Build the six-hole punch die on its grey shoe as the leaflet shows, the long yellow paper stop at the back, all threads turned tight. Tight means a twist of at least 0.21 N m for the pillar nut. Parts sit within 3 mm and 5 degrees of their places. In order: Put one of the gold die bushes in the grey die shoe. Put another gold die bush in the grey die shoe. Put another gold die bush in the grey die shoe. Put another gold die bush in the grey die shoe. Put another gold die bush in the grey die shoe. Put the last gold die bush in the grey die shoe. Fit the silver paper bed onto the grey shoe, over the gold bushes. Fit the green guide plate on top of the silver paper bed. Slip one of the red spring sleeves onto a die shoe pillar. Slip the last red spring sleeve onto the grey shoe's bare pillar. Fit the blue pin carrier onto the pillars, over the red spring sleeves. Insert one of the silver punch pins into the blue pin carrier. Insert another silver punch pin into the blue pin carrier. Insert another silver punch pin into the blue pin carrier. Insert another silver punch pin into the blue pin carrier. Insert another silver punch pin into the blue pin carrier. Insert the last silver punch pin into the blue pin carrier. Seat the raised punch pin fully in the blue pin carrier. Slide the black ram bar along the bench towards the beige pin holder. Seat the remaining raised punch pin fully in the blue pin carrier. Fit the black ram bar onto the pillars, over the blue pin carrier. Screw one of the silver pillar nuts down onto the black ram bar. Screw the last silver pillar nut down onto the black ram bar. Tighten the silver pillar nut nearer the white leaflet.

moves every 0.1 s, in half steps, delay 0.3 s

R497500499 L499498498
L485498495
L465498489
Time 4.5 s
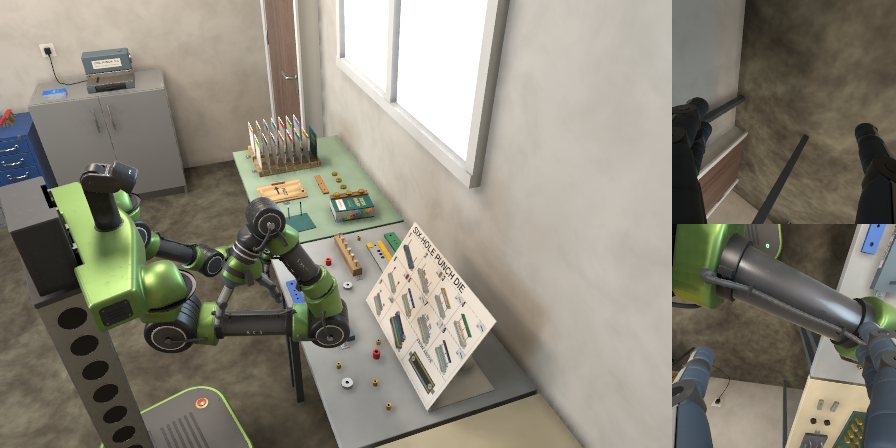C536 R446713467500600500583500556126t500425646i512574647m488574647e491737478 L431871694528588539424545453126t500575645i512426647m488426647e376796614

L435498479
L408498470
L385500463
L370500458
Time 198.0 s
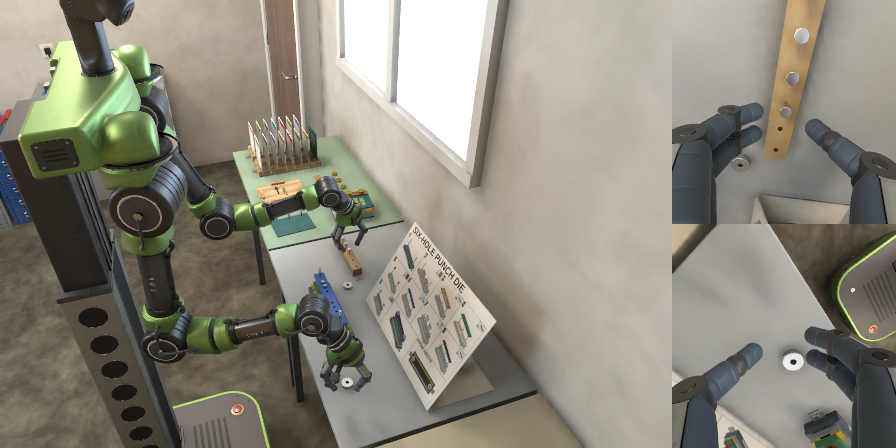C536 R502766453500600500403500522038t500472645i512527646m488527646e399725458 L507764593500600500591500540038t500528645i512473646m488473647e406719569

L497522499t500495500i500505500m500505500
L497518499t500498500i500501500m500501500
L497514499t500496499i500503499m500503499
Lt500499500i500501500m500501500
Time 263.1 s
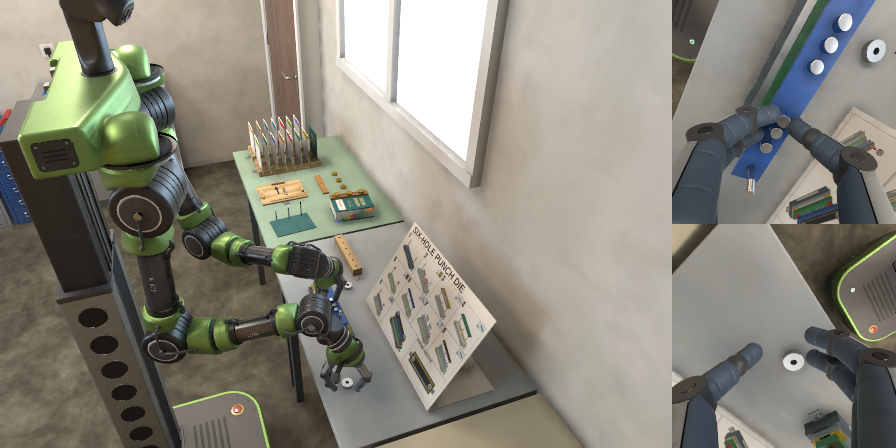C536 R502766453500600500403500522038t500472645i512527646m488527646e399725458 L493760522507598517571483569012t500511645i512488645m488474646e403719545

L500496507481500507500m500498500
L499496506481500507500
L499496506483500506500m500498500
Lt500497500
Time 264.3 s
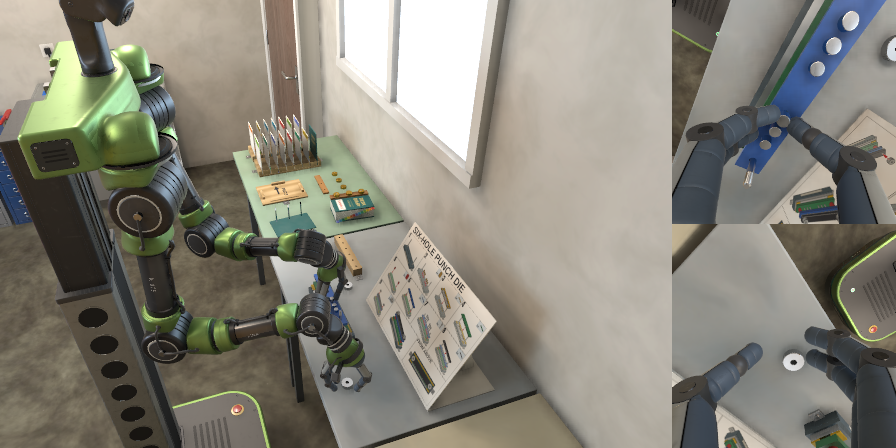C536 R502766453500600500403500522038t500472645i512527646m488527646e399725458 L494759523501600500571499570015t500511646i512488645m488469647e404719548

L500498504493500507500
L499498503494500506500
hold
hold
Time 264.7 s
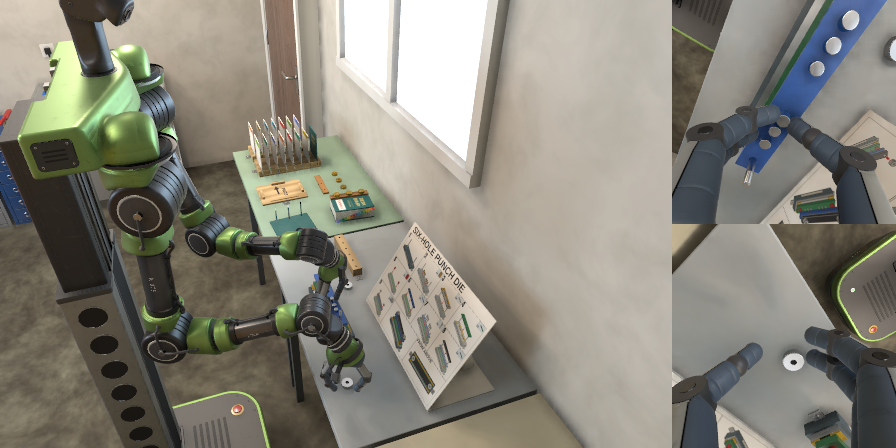C536 R502766453500600500403500522038t500472645i512527646m488527646e399725458 L494759523499600498571502570015t500511646i512488645m488469647e405719548

hold
L498502501
hold
L498504501
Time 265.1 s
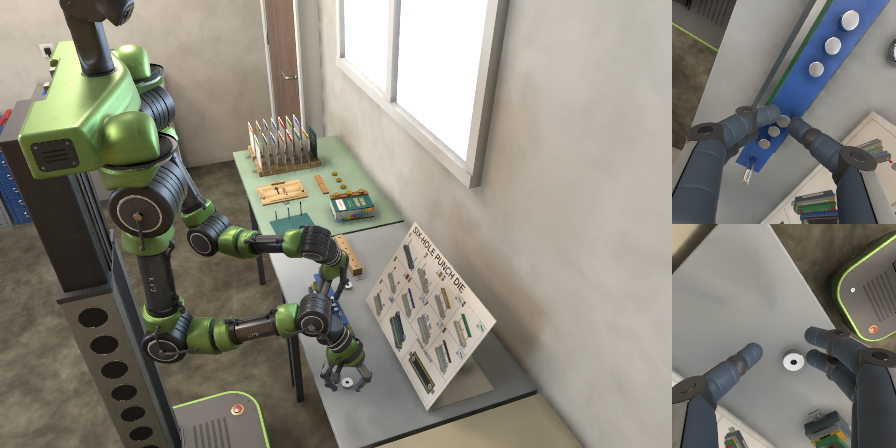C536 R502766453500600500403500522038t500472645i512527646m488527646e399725458 L494759523496600496571506570015t500511646i512488645m488469647e406719548

L498504501
hold
L497504502
hold
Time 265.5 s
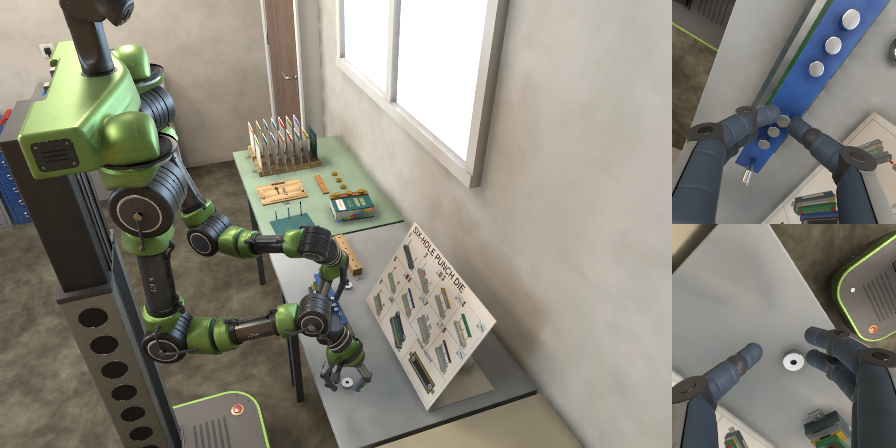C536 R502766453500600500403500522038t500472645i512527646m488527646e399725458 L494760523496600496571506570015t500511646i512488645m488469647e406719548

L496506500
L497504499
hold
hold
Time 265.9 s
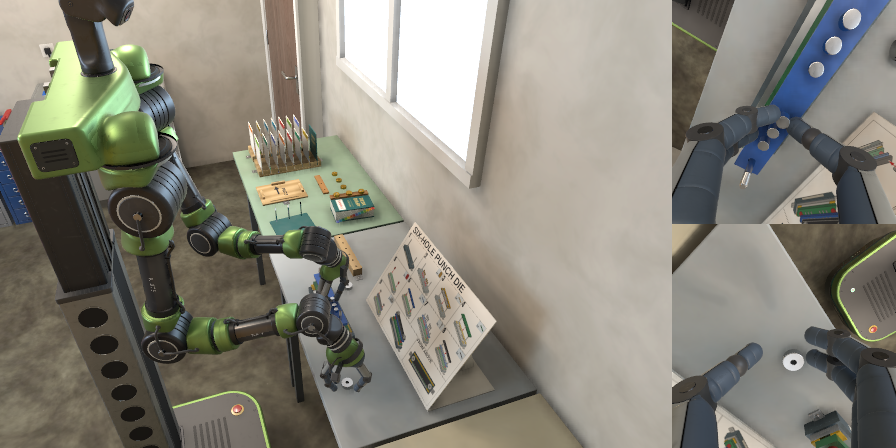C536 R502766453500600500403500522038t500472645i512527646m488527646e399725458 L494760524496600496571506570015t500511646i512488645m488469647e406719548

hold
L498498501
hold
L498496501501500497500
L496496500501500494500
L496498500503500493500
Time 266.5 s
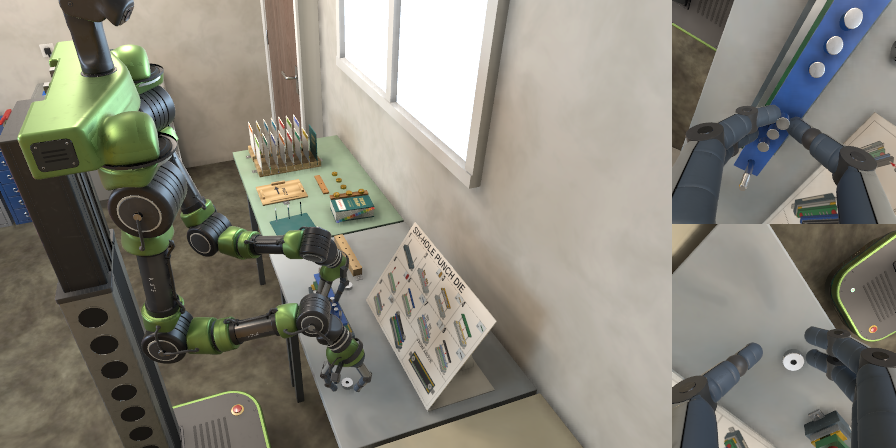C536 R502766453500600500403500522038t500472645i512527646m488527646e399725458 L494760524496600496571506570015t500511646i512488645m488469647e406719548

L496498500501500494500
L498500501
L498502501
hold
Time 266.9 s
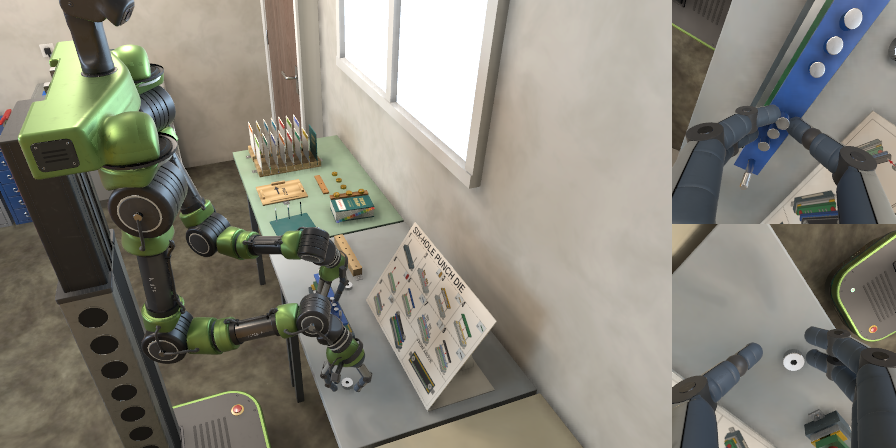C536 R502766453500600500403500522038t500472645i512527646m488527646e399725458 L494760523498600497571504570015t500511646i512488645m488469647e405719548

L498502501
L497504502
hold
hold
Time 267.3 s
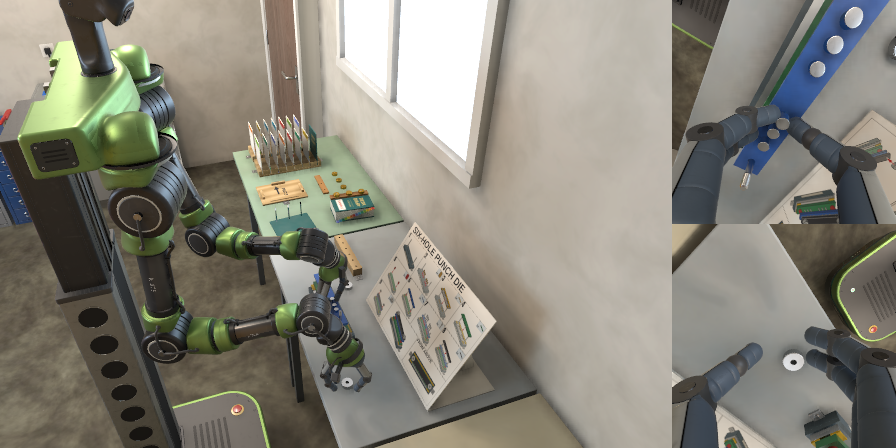C536 R502766453500600500403500522038t500472645i512527646m488527646e399725458 L494760523499600497571503570015t500511646i512488645m488469647e404719548

hold
hold
R494486513503504498500
R487474529510508496500
R478468559516514495500 Lt500500499
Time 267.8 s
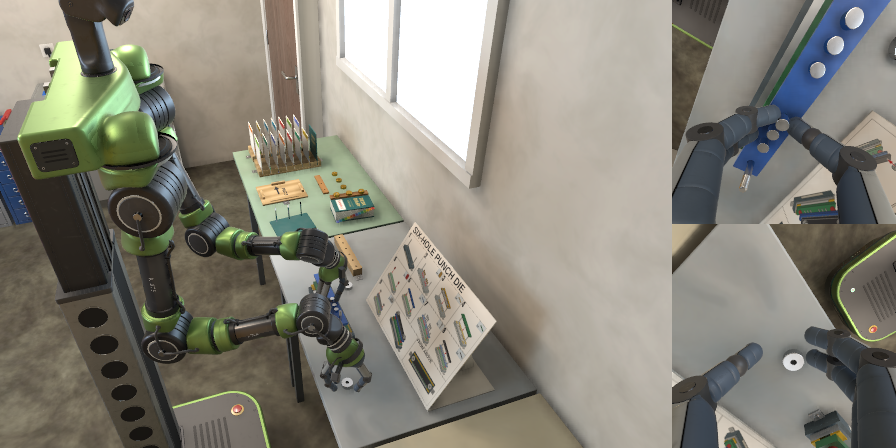C536 R502766453500600500403500522038t500472645i512527646m488527646e399725458 L494761523499600497571503570015t500511646i512488645m488469647e404719549

R465470588522520493500
R456478612525524491500
R452488627528528492500 Lt500499500
R449502633531528493500
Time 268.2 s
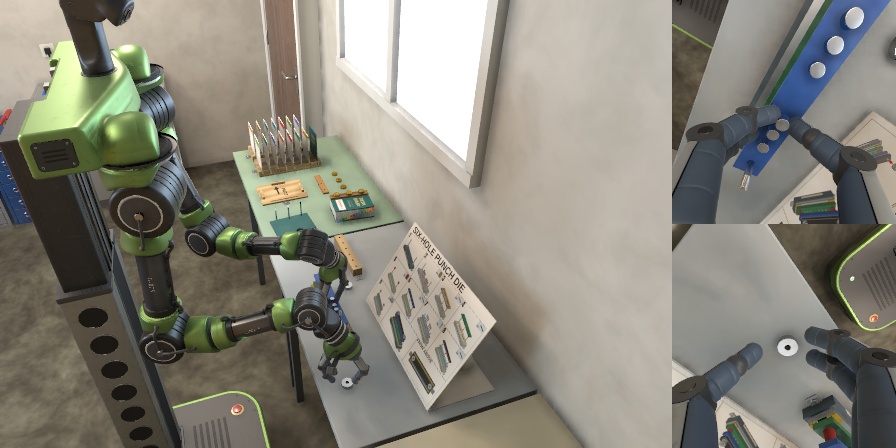C536 R500762458502600505404501527038t500472645i512527646m488527646e398724457 L494761523499600497571503570015t500511645i512488645m488469647e404719549

R448512636532528494500
R451524629532526494500
R455532617530524495500
R466540589525520499500
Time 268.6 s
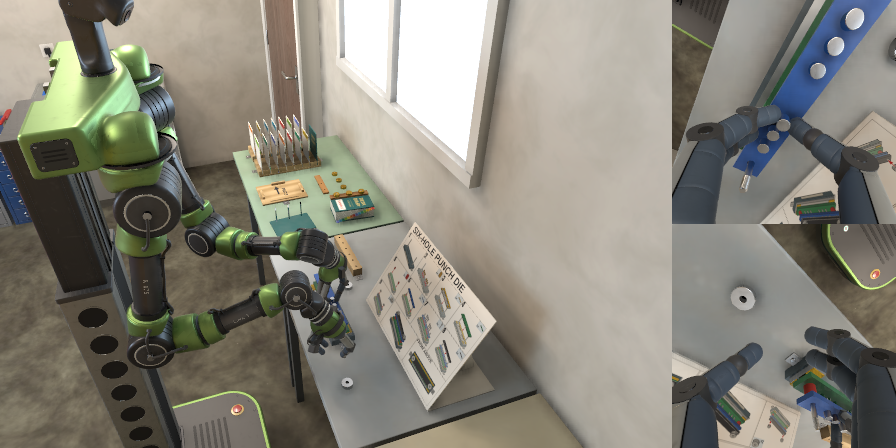C536 R493761479508598519409500541038t500472645i512527646m488527646e391723453 L494761524499600497571503570016t500512645i512489644m488469647e404719549

R476540560521516499500
R487530532
hold
hold
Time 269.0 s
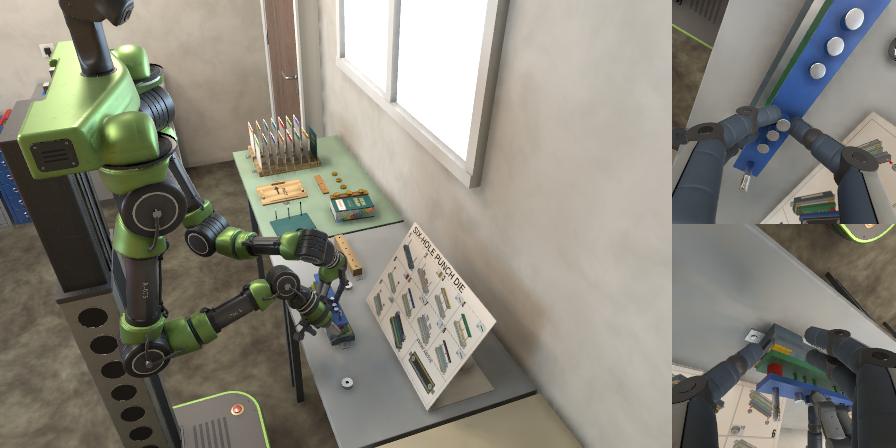C536 R487766497514594532415495552038t500472645i512527646m488527646e389722446 L494761524499600497571503570015t500512645i512489644m488469647e404719549

hold
hold
L497498499
L497496499
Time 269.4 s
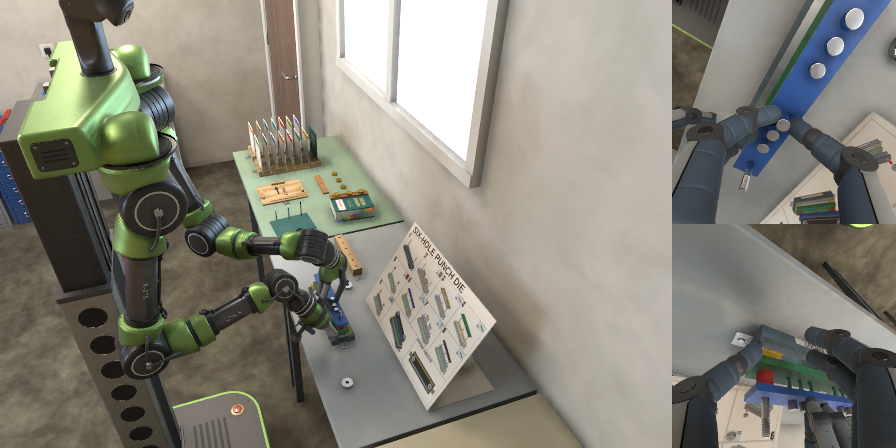C536 R486769499515592536417492555038t500472645i512527646m488527646e389722445 L494761524499600497571503570015t500512645i512489644m488469647e404719549

L498494501
L498494501
L498494501t500498500
hold
hold
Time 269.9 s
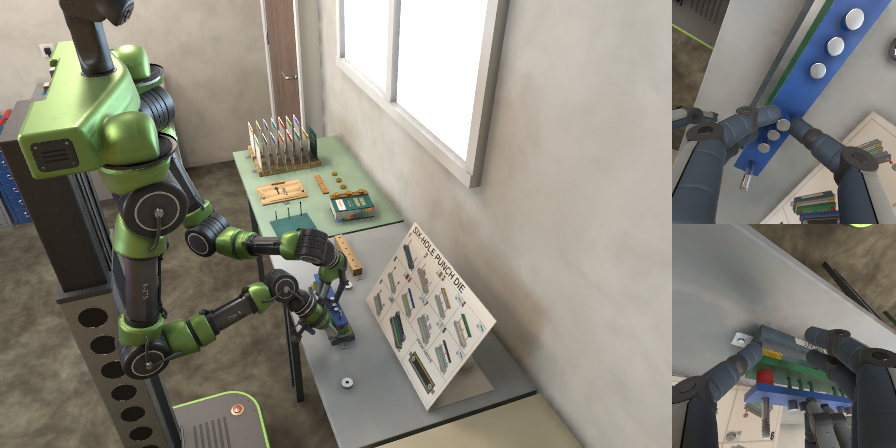C536 R486769499515592536417492555038t500472645i512527646m488527646e389722445 L494761524499600497571503570016t500512646i512489644m488469647e404719549

Lt500497500
Lt500497499
Lt500496499
hold
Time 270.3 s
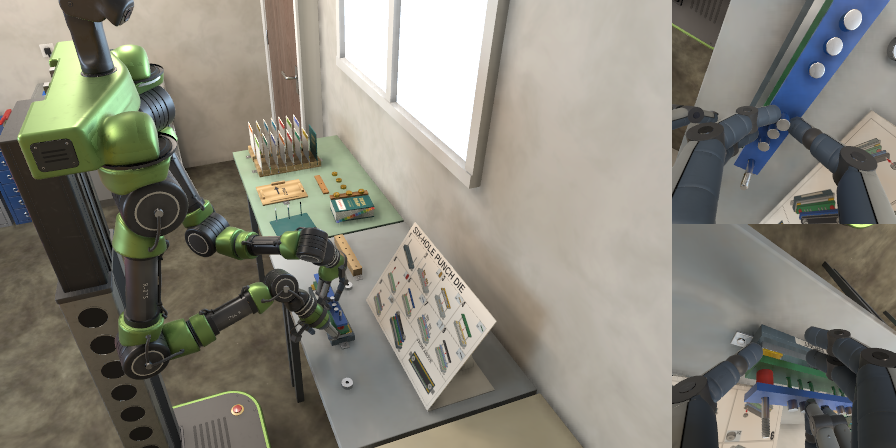C536 R486769499515592536417492555038t500472645i512527646m488527646e389722445 L494760524499600497571503570016t500512646i512489645m488469647e404719549

hold
L499500498503500498500
L499502498505500497500
L498502497507500496500t500500499
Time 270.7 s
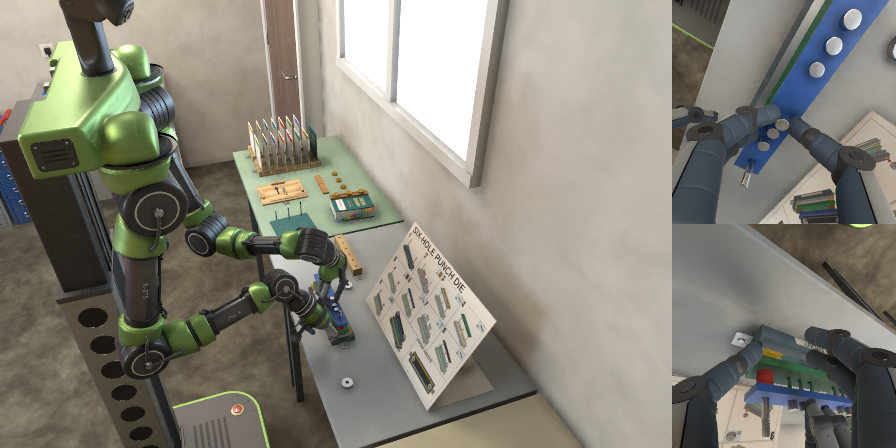C536 R486769499515592536417492555038t500472645i512527646m488527646e389722445 L494760524499600497571503570015t500511646i512488645m488469647e404719549

L496502498507500496500t500502500
L497502499
Lt500500499
L498500501498500501500t500498499
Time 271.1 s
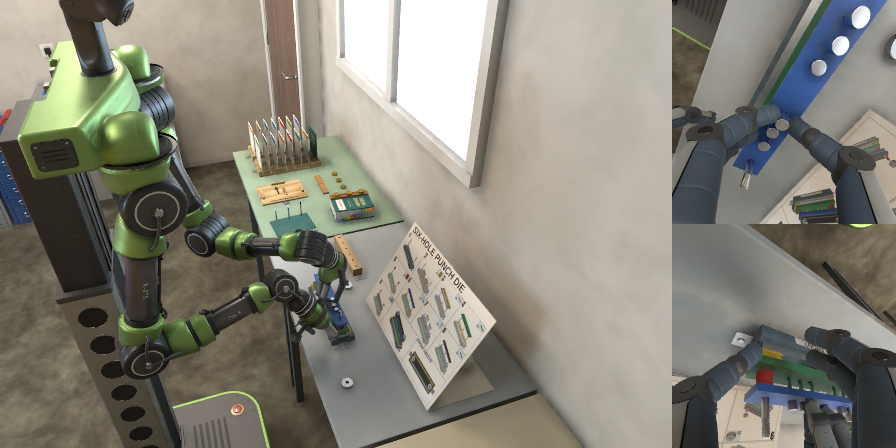C536 R486769499515592536417492555038t500472645i512527646m488527646e389722445 L494760523501600500571499570016t500512646i512488645m488469647e404719548

L498498501497500502500t500497498
L499498503493500504500t500496498
L499498503492500503500
L498498504492500503500
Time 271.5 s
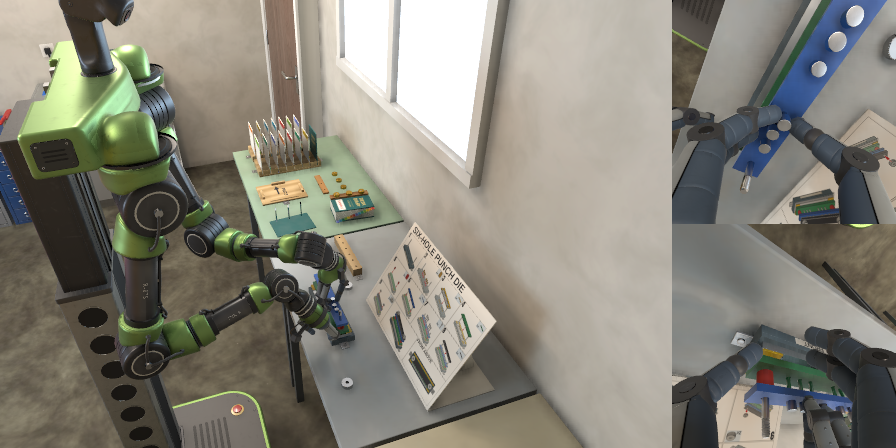C536 R486769499515592536417492555038t500472645i512527646m488527646e389722445 L494761523502600500571499570016t500513646i512489644m488469647e404719548

L498500504492500503500
L498500504492500503500
L499500503492500503500
hold
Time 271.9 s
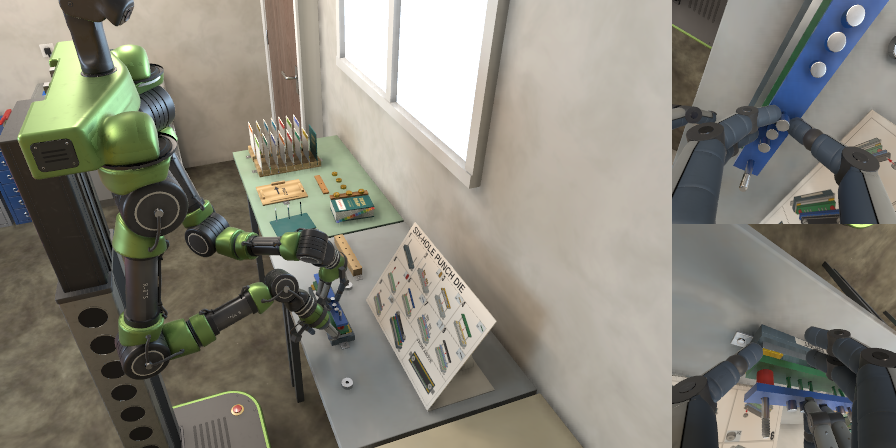C536 R486769499515592536417492555038t500472645i512527646m488527646e389722445 L494761523500600496571503570015t500511645i512489644m488469647e404719548

L498498501498500501500
L497498499503500498500t500498501
L497500499508500497500
L496500498510500496500
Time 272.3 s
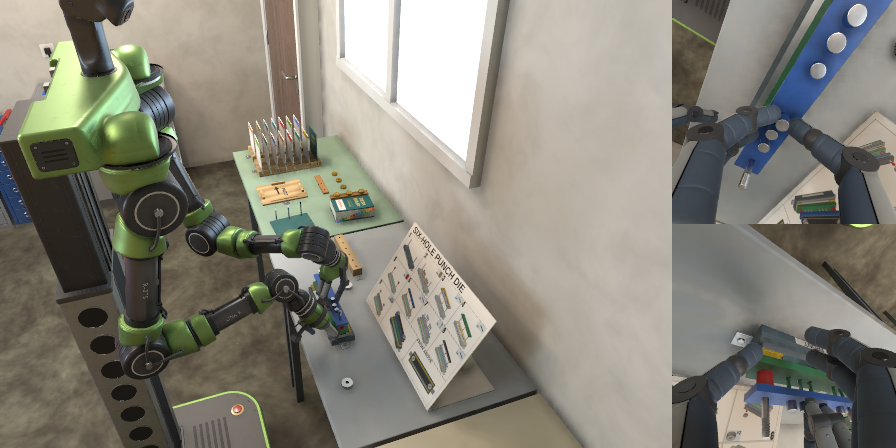C536 R486769499515592536417492555038t500472645i512527646m488527646e389722445 L494761524498600493571506570015t500511645i512489644m488469647e405719549

L496500498508500497500
L496502498507500496500
hold
L497502499500500500500
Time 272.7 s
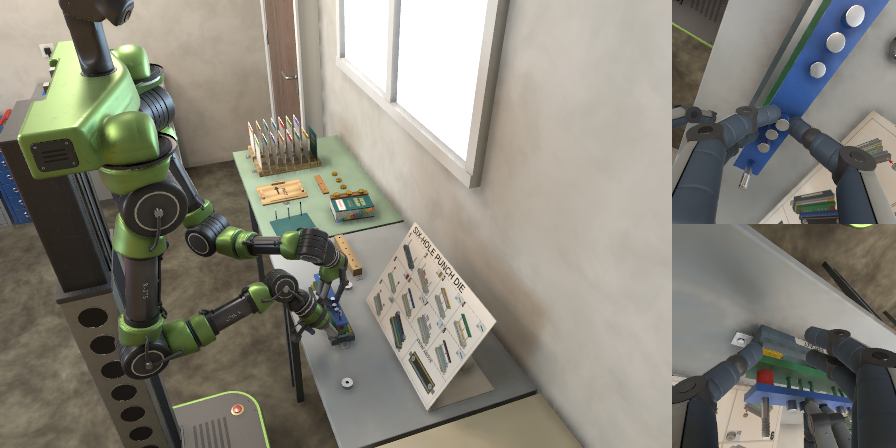C536 R486769499515592536417492555038t500472645i512527646m488527646e389722445 L494761523500600497571502570015t500511646i512488645m488469647e404719548

L498502501497500502500
hold
Lt500499500
hold
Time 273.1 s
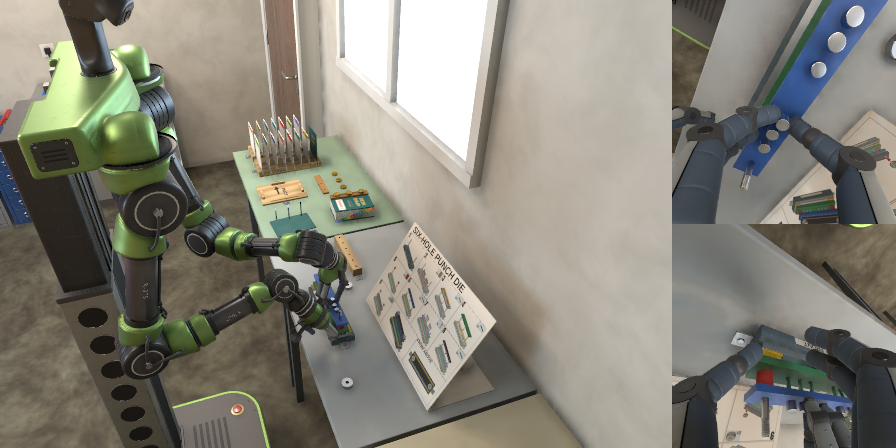C536 R486769499515592536417492555038t500472645i512527646m488527646e389722445 L494761523501600499571500570015t500511646i512488645m488469647e404719548

hold
hold
hold
L498498501500500500500
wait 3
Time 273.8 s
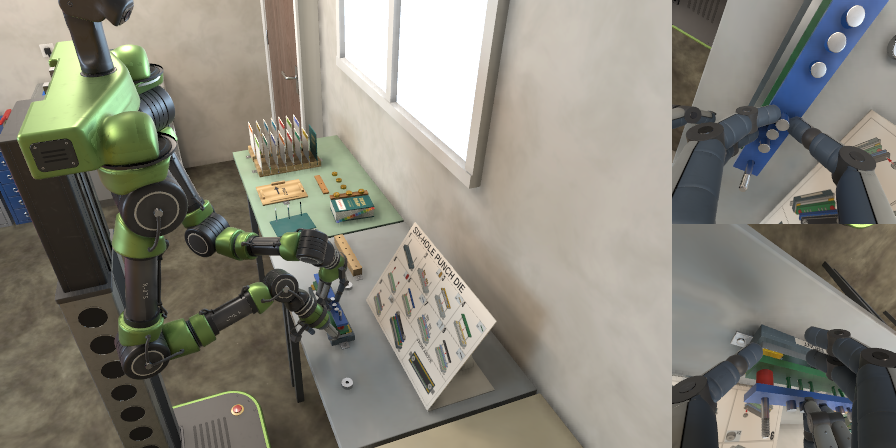C536 R486769499515592536417492555038t500472645i512527646m488527646e389722445 L494761523500600497571502570015t500511646i512488645m488469647e404719548

hold
hold
L497500502
hold
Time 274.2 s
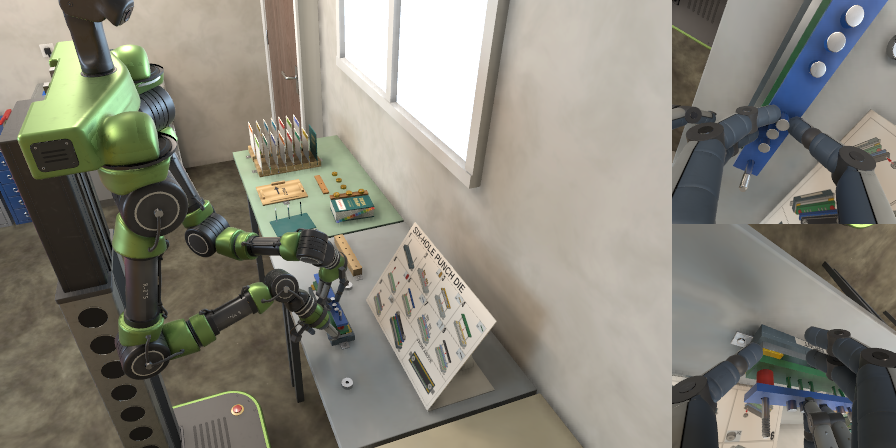C536 R486769499515592536417492555038t500472645i512527646m488527646e389722445 L494761523500600498571502570015t500511646i512488645m488469647e404719548

L497502502
hold
hold
hold
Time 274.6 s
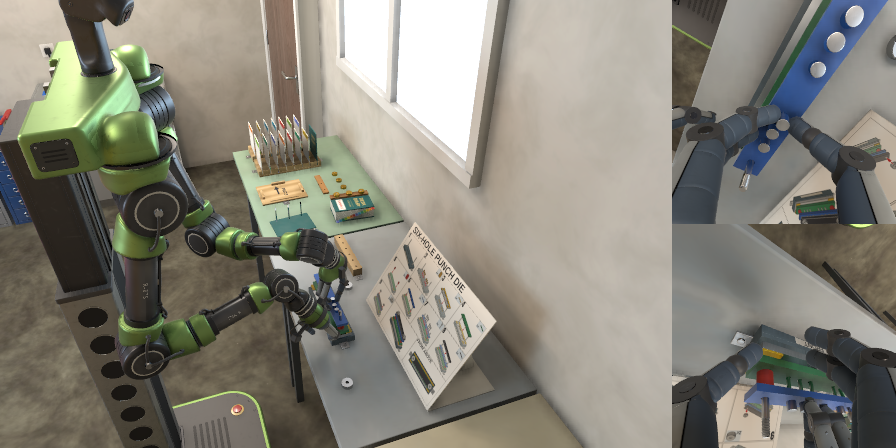C536 R486769499515592536417492555038t500472645i512527646m488527646e389722445 L494761523500600498571502570015t500511646i512488645m488469647e404719548

Li500501500
L497500502t500501500i500501500
Lt500502500i500499500m500498500
Lt500503500i500497500m500497500
Lt500505500i500496500m500495500
Lt500513500i500491501m500492500
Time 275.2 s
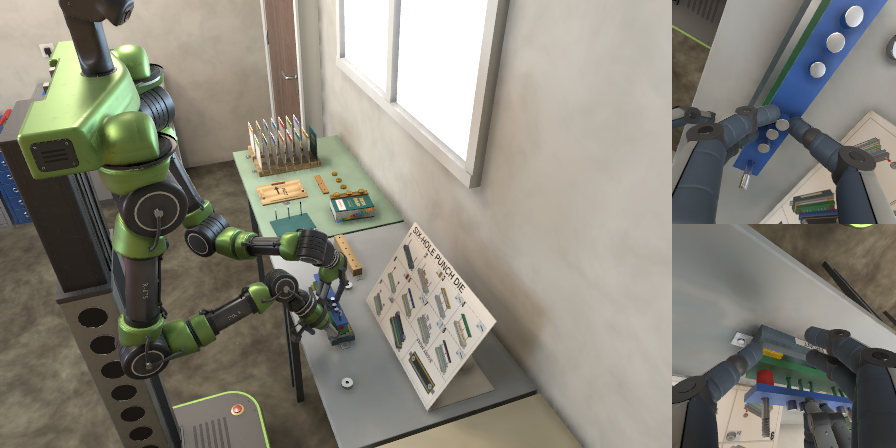C536 R486769499515592536417492555038t500472645i512527646m488527646e389722445 L494761524500600498571502570016t500512646i512488645m488469647e404719548

Lt500518499i500491501m500495500
Lt500516499i500492501m500500499
Lt500505500i500495501m500504500
L497498499t500499500m500506500
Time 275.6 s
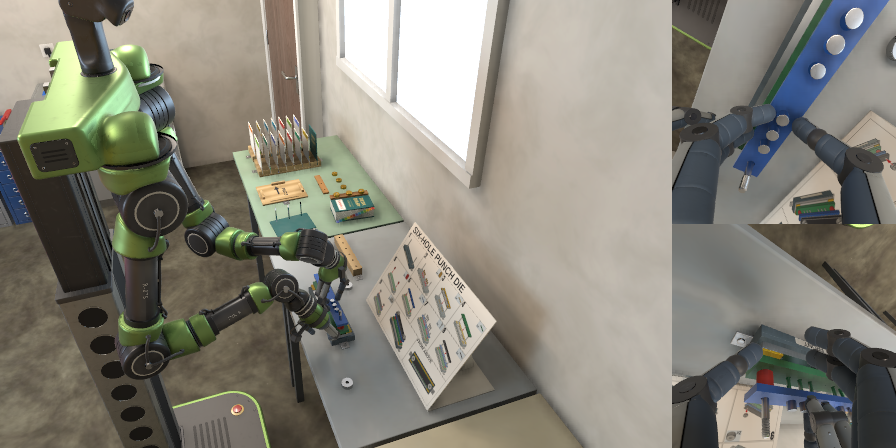C536 R486769499515592536417492555038t500472645i512527646m488527646e389722445 L494761524500600498571502570029t500519646i512482645m488464647e404719548

Lm500507500
Lt500498500i500499500m500507500
L497498499m500507500
Lt500499500
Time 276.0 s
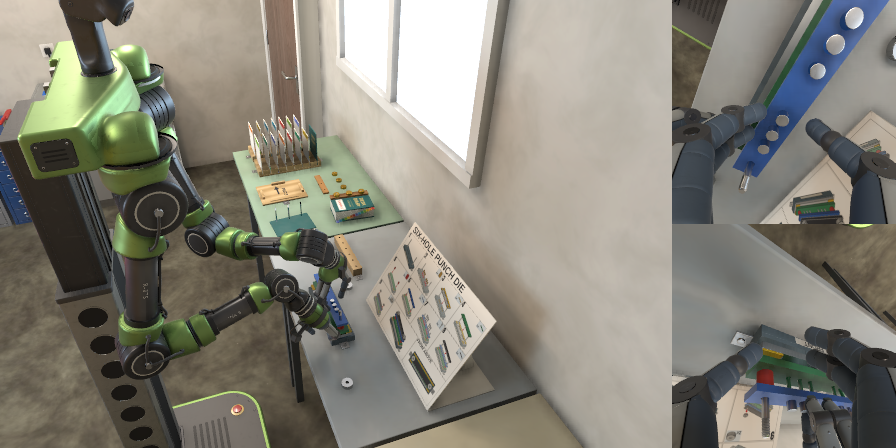C536 R486769499515592536417492555038t500472645i512527646m488527646e389722445 L494761524500600498571502570039t500528646i512476646m488467647e404719549

hold
hold
L497482499t500502500i500498500m500499500
L496466500
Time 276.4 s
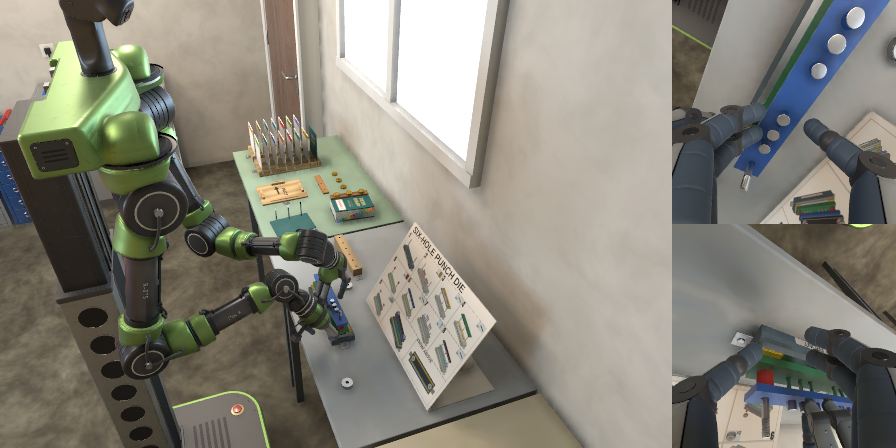C536 R486769499515592536417492555038t500472645i512527646m488527646e389722445 L494761523500600498571502570035t500527646i512475646m488474647e404719548

L485456502i500498500
L466456507500502500500
L437460513500504500500
R498496501 L411464520500506500500
R500478500496498500500 L388470525502508499500
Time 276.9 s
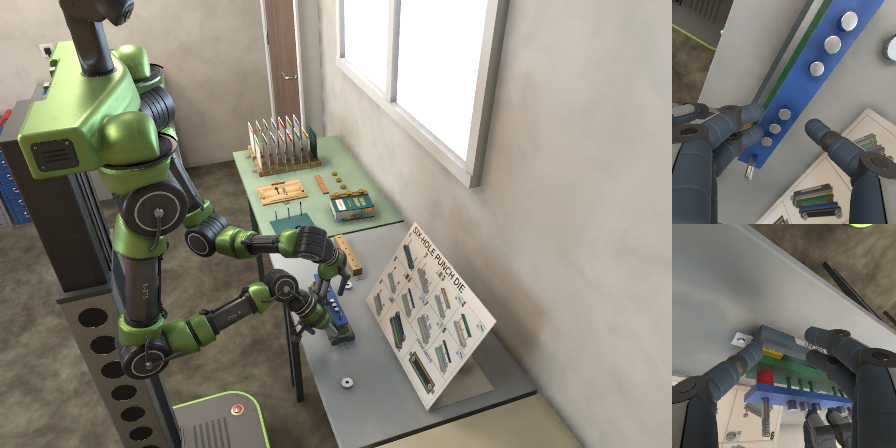C536 R486769499515592536417492555038t500472645i512527646m488527646e389722445 L493757523500600497571502570037t500528646i512474647m488474647e404719548

R503454498491496501500 L373476527502508499500
R515424491486494504500 L365482530503508501500
R529402482482494504500 L363488529501508502500
R545390470478492507500 L361494530501508502500
